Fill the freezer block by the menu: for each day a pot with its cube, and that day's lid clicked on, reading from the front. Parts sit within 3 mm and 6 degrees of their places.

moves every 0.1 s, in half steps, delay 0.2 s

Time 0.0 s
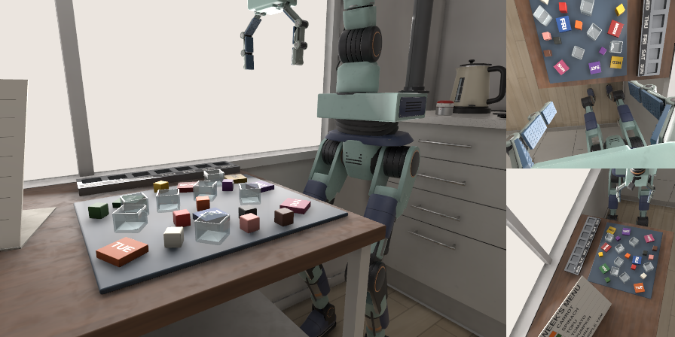C513 R510484429500600500433500574138e565376485

hold
B504502500
B515508500
B529516499
B541523499
B546525499
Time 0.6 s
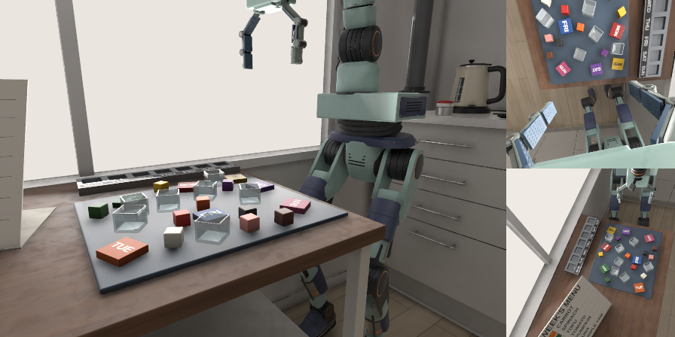C513 R507484423500600499433500574138e563376479

B545525500
B537521500
B525514500
B511506499
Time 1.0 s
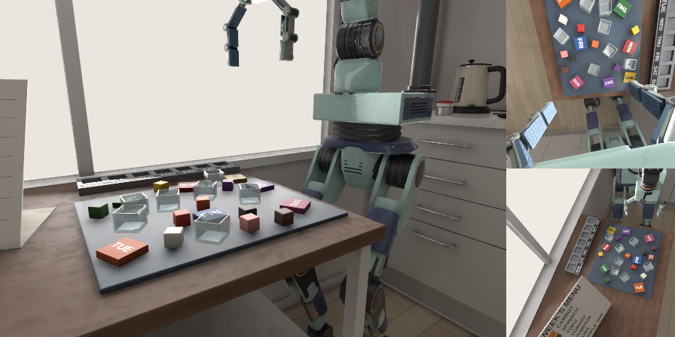C513 R500484402500600500433500574138e556376458

hold
hold
hold
hold
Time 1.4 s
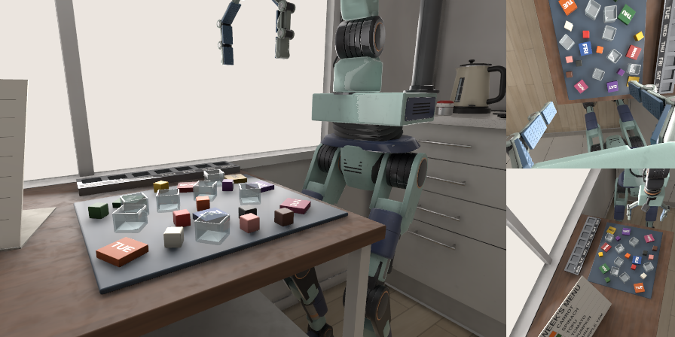C513 R499484400500600500433500574138e555376455

hold
R490508498
R477518497499502502460
R457536493499504502460
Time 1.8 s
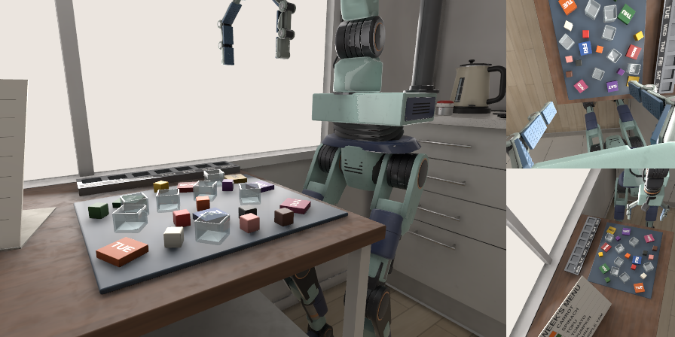C513 R499484400500600500433500574138e555377455

R440550492497504501460
R423564487497506503460
R415572486496508505460
R411576484496506505460
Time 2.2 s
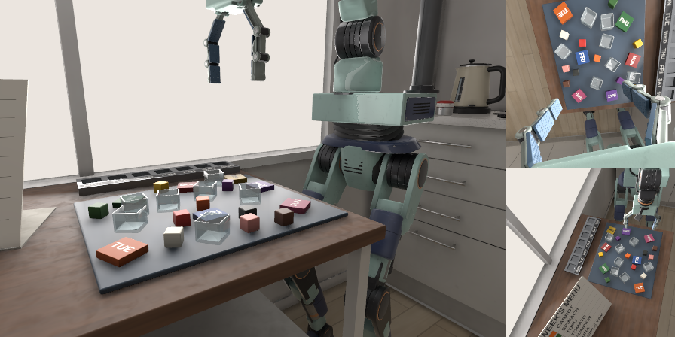C513 R486495398498600498436500577106e545382447

R410576486495506507470
R410574486495508507500
R413572485495508507500
R409578485495506507500
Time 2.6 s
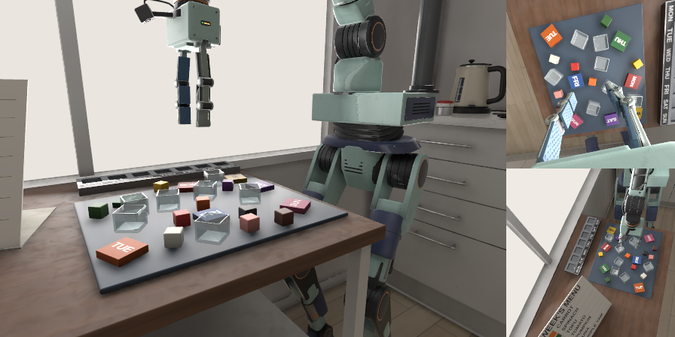C513 R466511394495600496440500580062e530393438

R415576486495506507500
R427570489495506507500
R442558488496506505500
R462538493
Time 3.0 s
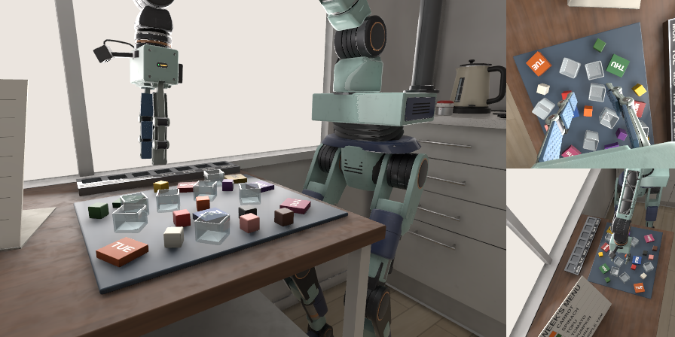C513 R448528392492599494444500583062e515409433

R481520494
R493506497
R498502499
hold
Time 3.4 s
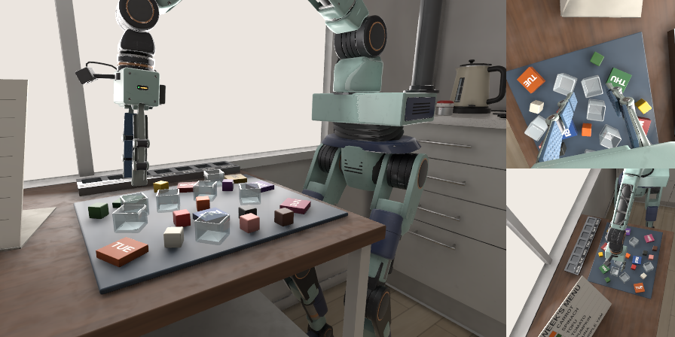C513 R442534390491599493445501583062e511415431

R500500500
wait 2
R499508502501500503494
R497516503
R497526501500498500500
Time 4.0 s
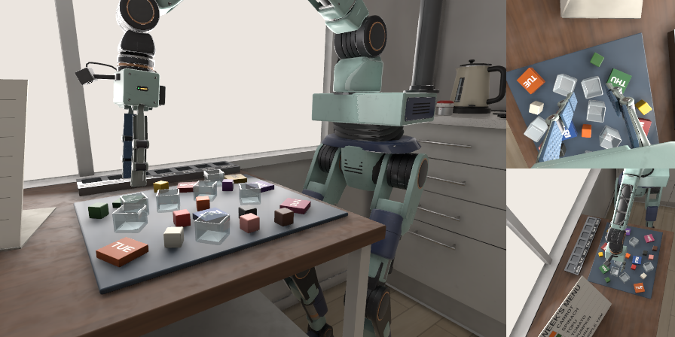C513 R442534391490599493445500583059e511415431

R497530501
R500532500500500500500
R500532500
R500526500
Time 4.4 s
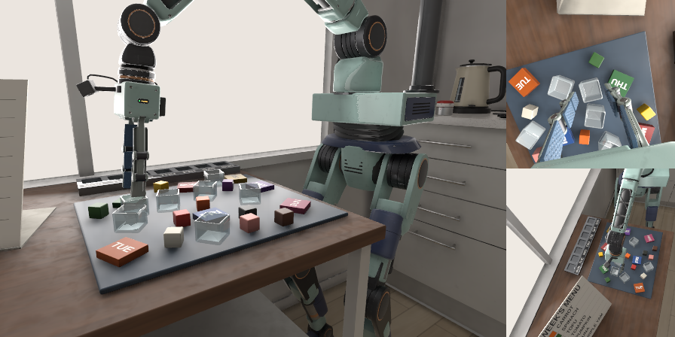C513 R441540391490599494444500583056e509419430

R500518500
hold
R500502500
hold
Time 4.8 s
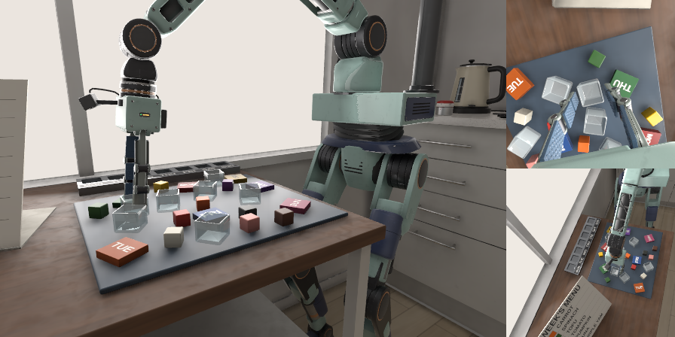C513 R441545391490599494444500583056e508421429

hold
R500500500500500500460
R500500500500500500460
R500500500500500500460
R500500500500500500460
R500500500500500500490
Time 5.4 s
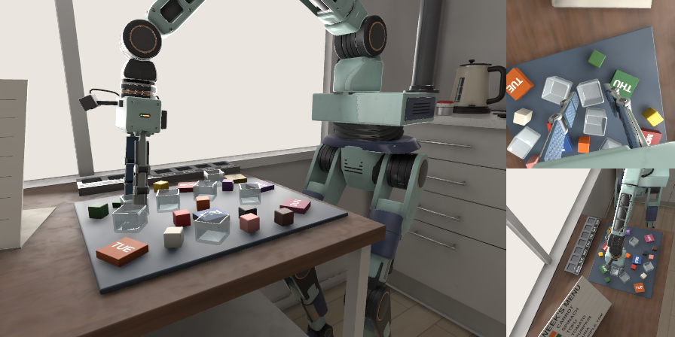C513 R441545391490599493444500583044e508421429

R500500500500500500490
R500500500500500500490
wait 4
R500488500
R500474500
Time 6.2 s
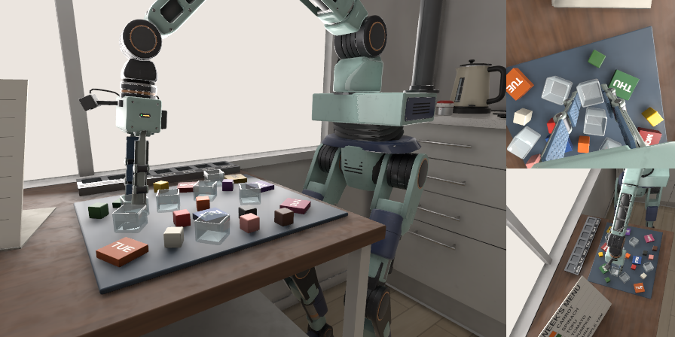C513 R441545391490599493444500583042e508421429

R497458501
R495452507
R481454518
R468466534
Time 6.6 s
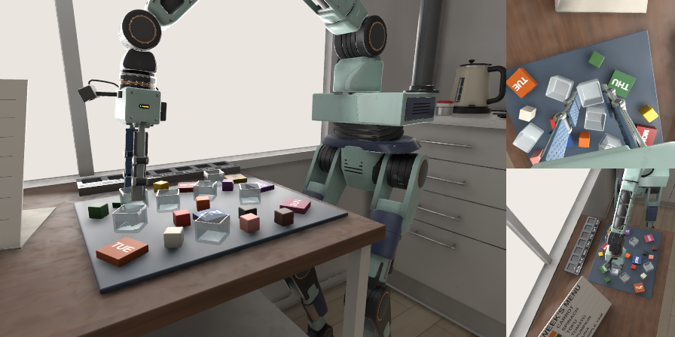C513 R441538391489599493444500583042e510417431

R448480556500502500500
R432492573
R427502580498502499500
R421502584
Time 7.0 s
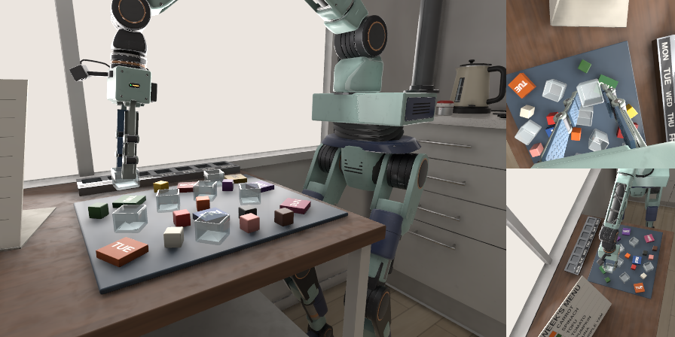C513 R432532401489599494445499584042e506417438

R419500589500502500500
R420500588
R423502585501502503500
R423502585
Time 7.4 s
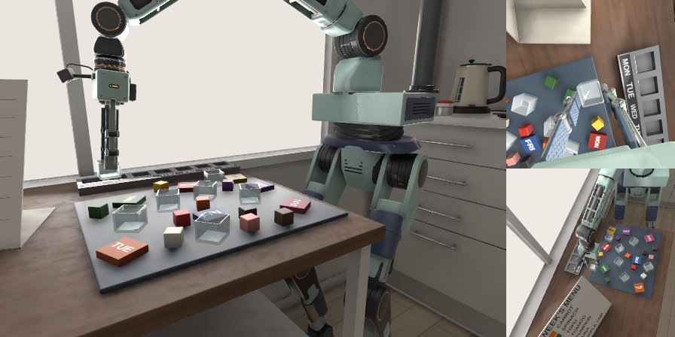C513 R415532420490599493446500584042e496426449

R431506577499502502500
R441514562
R461516542
R477516523501502503500
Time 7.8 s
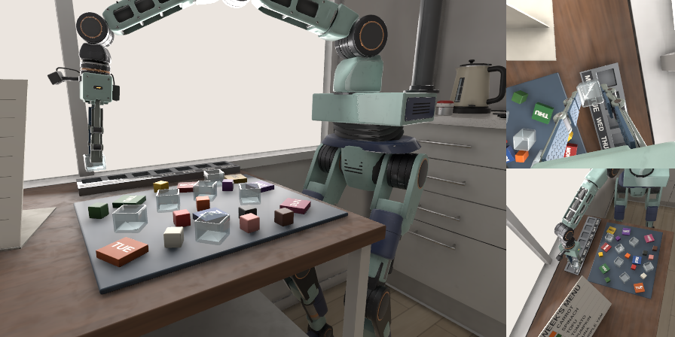C513 R399533438490599493447500585042e488441458

R490510509
R497506503
R500502500
hold
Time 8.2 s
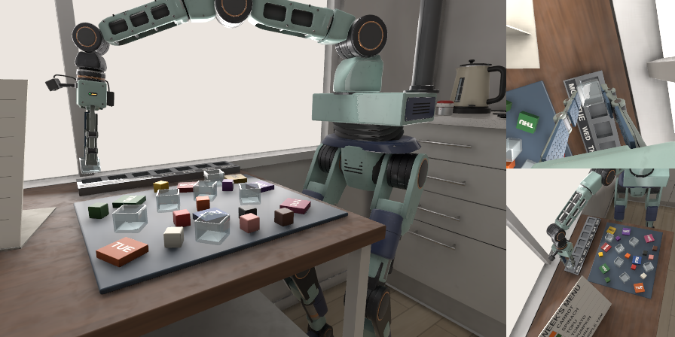C513 R395535442489599494448500585042e487446460

hold
R500500500
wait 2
R500502500
R500504500
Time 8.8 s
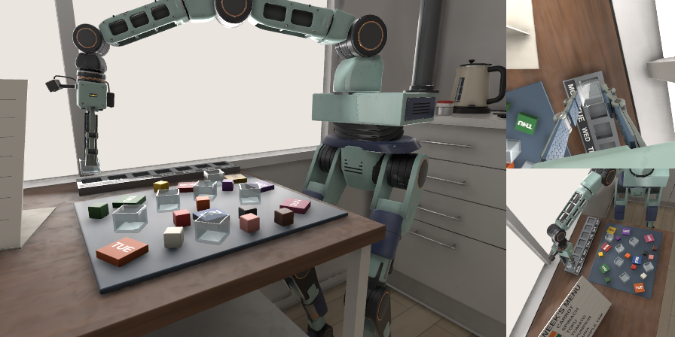C513 R395536442489599494448499585042e487445460

R500504500
R500504500
R500504500
hold
